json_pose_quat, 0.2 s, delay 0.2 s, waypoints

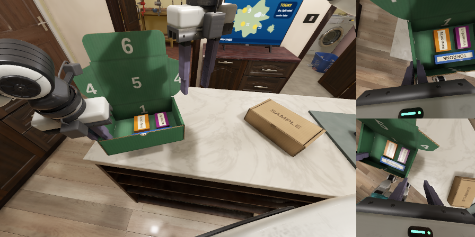R 437 -140 1156, 0 0 -100, 25 -97 0, 56. L 428 141 1014, 24 -1 -97, 0 -100 1, 9. Base. Head -14 46. Camera 149 -20 1345, 68 -17 -72, -25 -97 0
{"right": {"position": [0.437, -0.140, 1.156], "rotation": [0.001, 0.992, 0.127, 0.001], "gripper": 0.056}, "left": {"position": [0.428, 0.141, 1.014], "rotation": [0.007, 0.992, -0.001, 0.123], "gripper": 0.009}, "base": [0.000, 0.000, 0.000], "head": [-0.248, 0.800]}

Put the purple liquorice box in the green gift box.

{"right": {"position": [0.436, -0.139, 1.157], "rotation": [0.001, 0.992, 0.127, 0.002]}, "left": {"position": [0.428, 0.141, 1.015], "rotation": [0.009, 0.992, -0.001, 0.122], "gripper": 0.000}, "base": [-0.002, 0.000, -0.125], "head": [-0.245, 0.799]}
